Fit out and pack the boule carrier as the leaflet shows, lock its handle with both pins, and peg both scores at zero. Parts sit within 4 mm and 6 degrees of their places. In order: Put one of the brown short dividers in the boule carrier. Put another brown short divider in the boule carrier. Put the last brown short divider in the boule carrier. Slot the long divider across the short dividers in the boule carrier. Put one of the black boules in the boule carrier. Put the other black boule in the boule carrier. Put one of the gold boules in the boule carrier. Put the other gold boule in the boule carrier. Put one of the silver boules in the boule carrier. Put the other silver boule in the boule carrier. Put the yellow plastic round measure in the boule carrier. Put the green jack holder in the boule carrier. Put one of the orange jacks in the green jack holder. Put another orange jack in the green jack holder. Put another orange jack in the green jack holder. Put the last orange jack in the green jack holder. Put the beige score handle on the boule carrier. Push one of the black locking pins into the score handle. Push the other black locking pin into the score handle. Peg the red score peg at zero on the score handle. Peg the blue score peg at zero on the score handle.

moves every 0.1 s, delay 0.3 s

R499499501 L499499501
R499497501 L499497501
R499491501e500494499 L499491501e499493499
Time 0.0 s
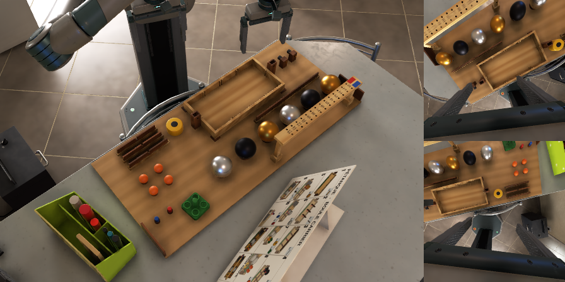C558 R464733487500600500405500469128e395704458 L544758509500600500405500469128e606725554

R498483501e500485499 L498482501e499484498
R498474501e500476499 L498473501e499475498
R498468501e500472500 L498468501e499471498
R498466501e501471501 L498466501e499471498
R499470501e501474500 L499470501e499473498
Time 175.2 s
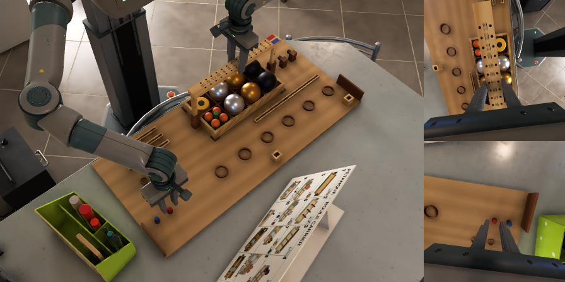C558 R469802385500600500424500435030e393716419 L522768495500600501435500576040e574713561

L500505501
L499505502
L499505502
L499505502
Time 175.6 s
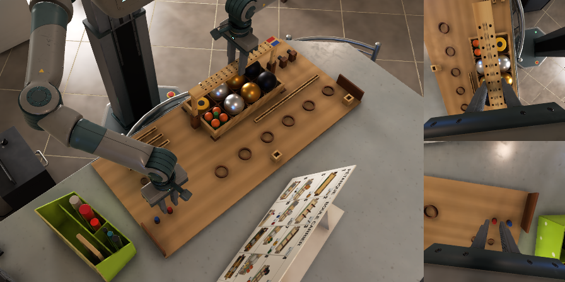C558 R469802384500600500424500435030e393716419 L522771495500600501435499576040e574714561

L500506501
L500506501
L500506501
L499505502
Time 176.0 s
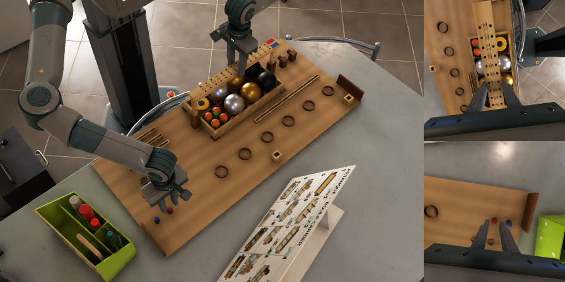C558 R469802385500600500424500435030e393716419 L522773495500600500435500576040e574716561

L499505502
L499505501
L500505501
L500505501
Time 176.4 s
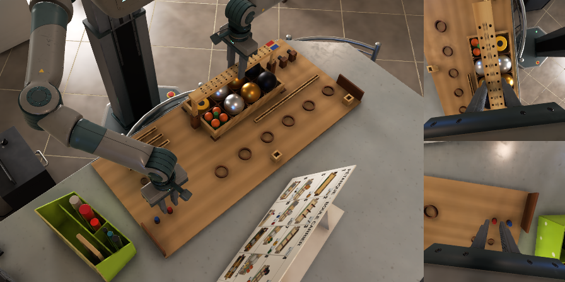C558 R469802384500600500424500435030e393716419 L522776495500600500435500576040e574717561

L500505501
L500506501
L499506502
L499505502
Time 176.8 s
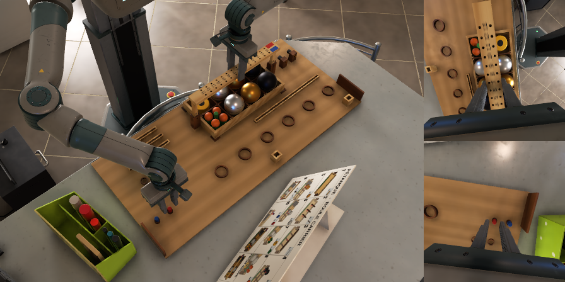C558 R469802385500600500424500435030e393716419 L522778495500600501435500576040e574719562

L499505502
L500505501
L500506501
L500505501
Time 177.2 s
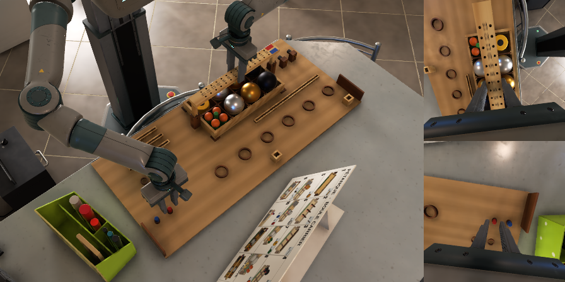C558 R469802384500600500424500435030e393716419 L522780495500600500435500576040e574720562

L499504501
hold
hold
hold
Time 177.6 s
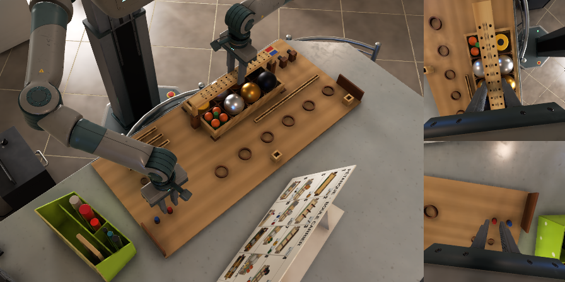C558 R469802384500600500424500435030e393716419 L522782495500600501435499576040e574721562

L500499501500500500516
hold
hold
hold
L499498502
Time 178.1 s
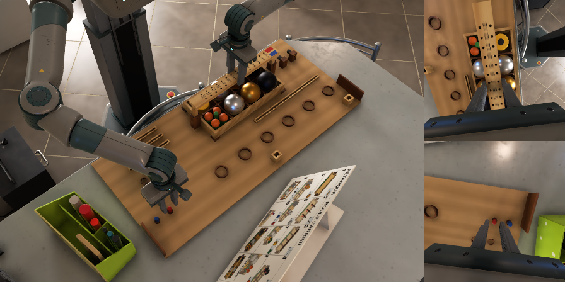C558 R469802385500600500424500435030e393716419 L522783495500600501435500576056e574722562

L499493502
L500486502
L503479505499500500500
L507476509499498500500
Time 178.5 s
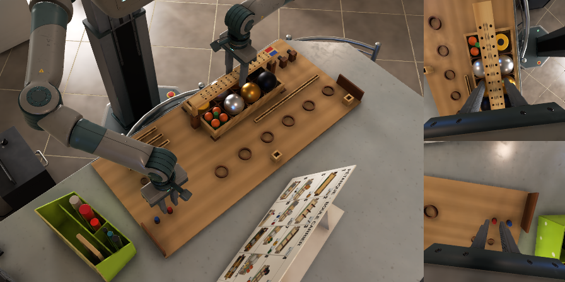C558 R469802384500600500424500435030e393716419 L522783495500600501435499576056e574722562

L510479513498491500500
L512486515497485500500
L515491518495480500500
L517492520495479501474
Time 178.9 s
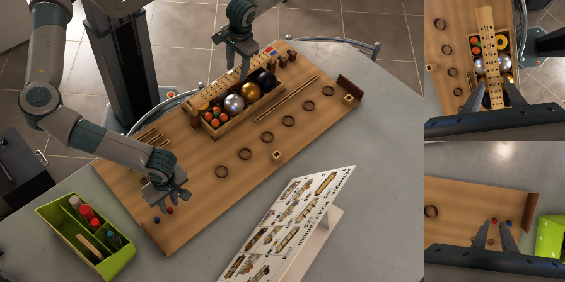C558 R469802384500600500424500435030e393716419 L523776497500600500434500575056e575718563

L519492522495478501500
L519492523495478501500
L520492524495478500500
L520492524495479500500e507496537
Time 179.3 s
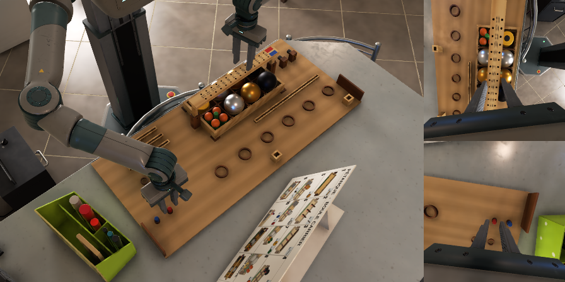C558 R469802385500600500424500435030e393716419 L529772503500600494418504558030e578717573

L520492524496479500500e506495536
L520492523495479501500e504495536
L520492523495478501500e504496538
L520492524495478501500
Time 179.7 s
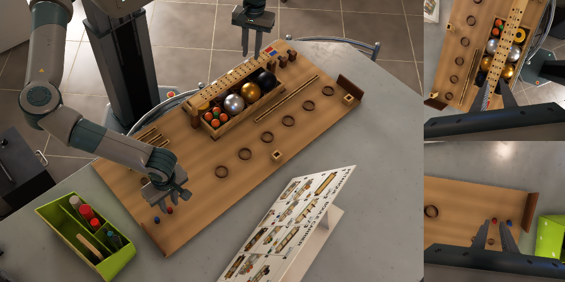C558 R469802385500600500424500435030e393716419 L536770511502599488406506534030e582716586

L520492523495478500500
L520494523495479500500
L519495522495479500500
L518496521496479500500
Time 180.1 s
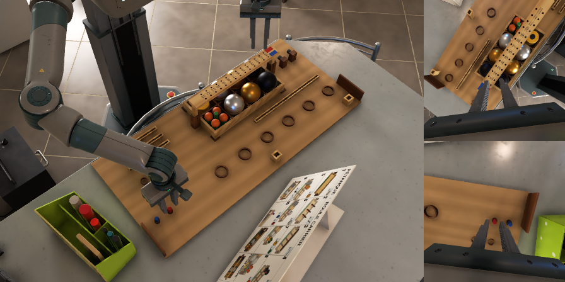C558 R469802385500600500424500435030e393716419 L544767520506598482400507504030e583714604

L517498520496478501500
L516500518495478501500
L516502517495478500500
L514503517495478500500
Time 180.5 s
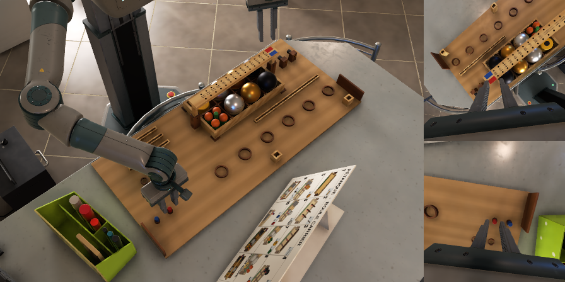C558 R469802385500600500424500435030e393716419 L551766527511597479403506477030e583713615

L513505516495479500500
L513507516495479500500
L515514518496482500500
L516523520497486500500
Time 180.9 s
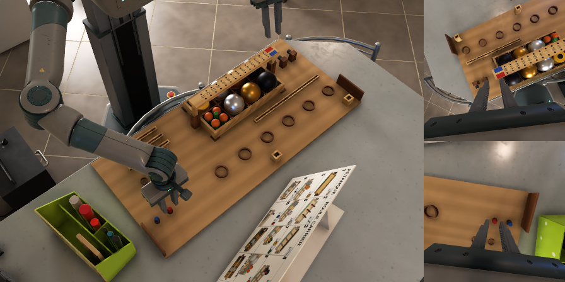C558 R469802385500600500424500435030e393716419 L556767533516596476412503452030e581714625

L516537520498491500500
L514548518
L510555513e493513517
L505555508e495515508
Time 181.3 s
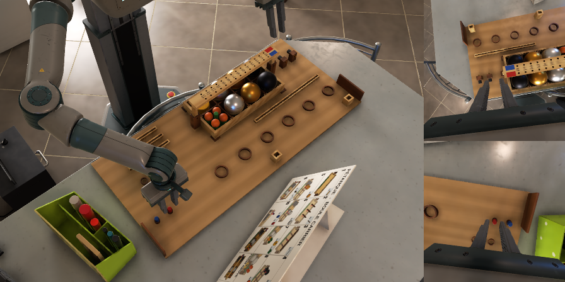C558 R469802385500600500424500435030e393716419 L562775539520595476423500436030e578717635

L501544503
L499531501
L499517501
L499508501
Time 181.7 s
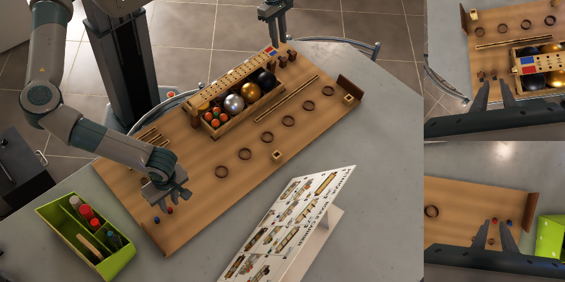C558 R469801385500600500424500435030e393716419 L565792542521595476424500435030e577720639

L499503501
L499501501
hold
L499500500
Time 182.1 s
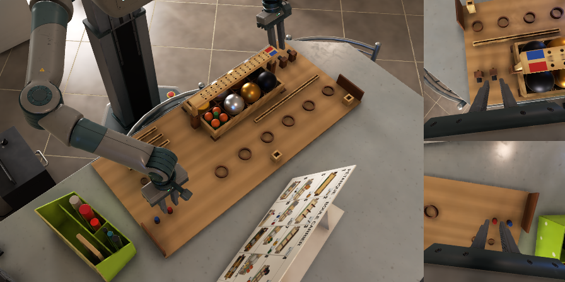C558 R469802385500600500424500435030e393716419 L565799542521595476424500435030e576723639

hold
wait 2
L500503500
L501507498
L502513497
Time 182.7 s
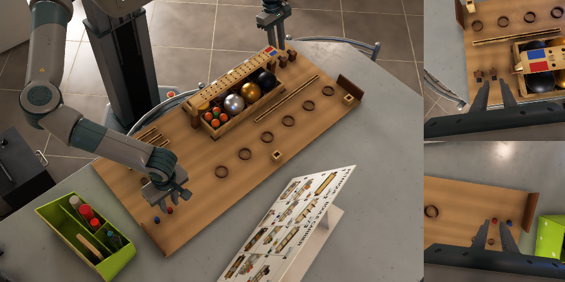C558 R469802385500600500424500435030e393716419 L565799542521595476424500435030e576724639

L502516495
L502515496
L501512497
L501507499500500500500
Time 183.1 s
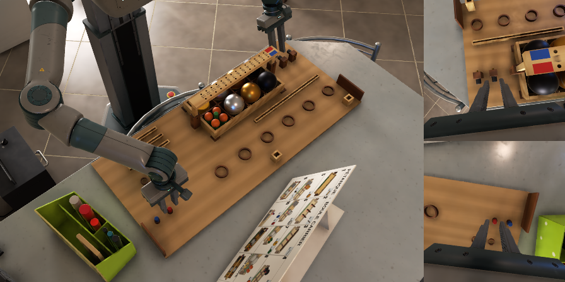C558 R469802385500600500424500435030e393716419 L566803541521595476424500435030e576726638

hold
hold
L499499500500500500470
hold
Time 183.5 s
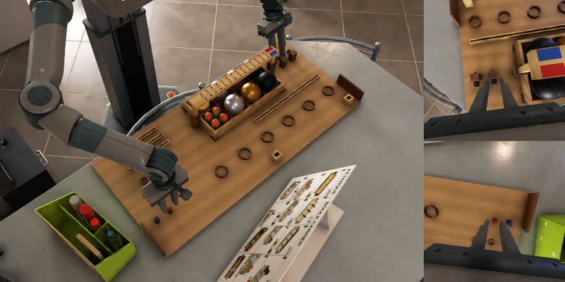C558 R469802385500600500424500435030e393716419 L566807540521595476424500435030e576727637

hold
hold
hold
hold
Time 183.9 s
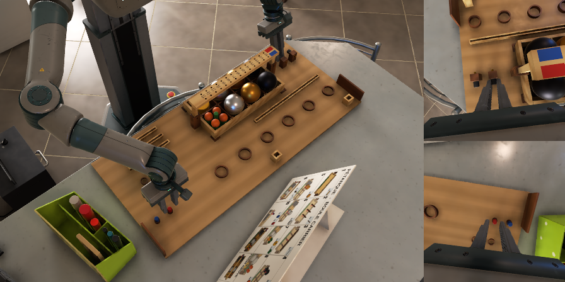C558 R469802385500600500424500435030e393716419 L567807540520595476424500435014e576727637

L495499505
L491499510
L487500515
L486500517
L487500516
L489498512
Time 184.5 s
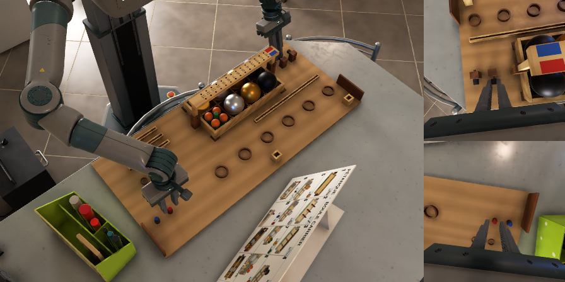C558 R469802385500600500424500435030e393716419 L565807542521595476424500435014e576727638

L490490506
L489479498
L482468488502500501500
L473465479503500503500e513500461
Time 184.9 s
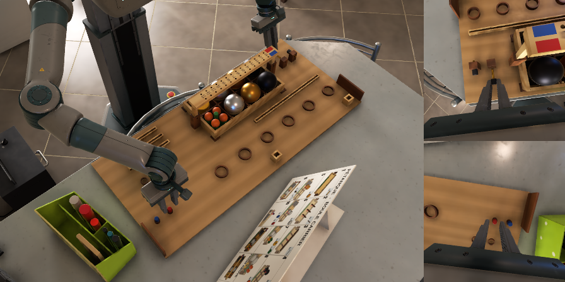C558 R469802385500600500424500435030e393716419 L560806547521595476424500435014e574726642

L468474474503500503500e514504450
L469488475503500503500
L478503483
L488511492
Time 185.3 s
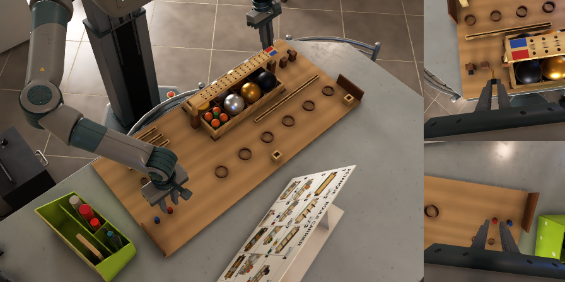C558 R469802385500600500424500435030e393716419 L554796542519596478424500435014e576726636

L495512499
L498508501
hold
L499501500
